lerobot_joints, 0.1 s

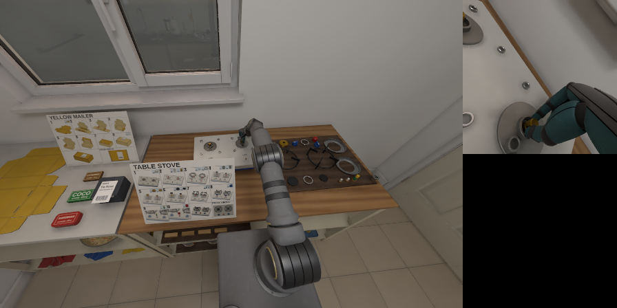R joints -4 65 -14 52 41 32 -42, 703 16 89, 0 0 -100, 97 25 0, 3, tips 12 28 105, 14 50 106, 5 37 60. Torso joints 584. Base. Head -6 49. Camera 18 151 753, 66 -7 -75, -10 -100 0
{"j1.pos": -4.1, "j2.pos": 65.5, "j3.pos": -13.9, "j4.pos": 52.0, "j5.pos": 40.6, "j6.pos": 31.7, "j7.pos": -41.6, "grip.pos": 3, "thumb_x.pos": 12.2, "thumb_y.pos": 27.9, "thumb_z.pos": 105.2, "index_x.pos": 13.8, "index_y.pos": 49.9, "index_z.pos": 106.2, "middle_x.pos": 5.3, "middle_y.pos": 36.8, "middle_z.pos": 59.7, "t1.pos": 583.7, "forward.pos": 0.0, "left.pos": 0.0, "turn_left.pos": 0.0, "pan.pos": -5.7, "tilt.pos": 48.8}

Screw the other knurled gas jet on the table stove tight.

{"j1.pos": -4.1, "j2.pos": 65.4, "j3.pos": -14.0, "j4.pos": 52.1, "j5.pos": 40.6, "j6.pos": 31.7, "j7.pos": -41.5, "grip.pos": 4, "thumb_x.pos": 14.6, "thumb_y.pos": 25.4, "thumb_z.pos": 105.2, "index_x.pos": 12.9, "index_y.pos": 52.4, "index_z.pos": 106.3, "middle_x.pos": 5.3, "middle_y.pos": 36.7, "middle_z.pos": 59.3, "t1.pos": 583.7, "forward.pos": -0.1, "left.pos": 0.2, "turn_left.pos": 0.0, "pan.pos": -5.7, "tilt.pos": 48.7}
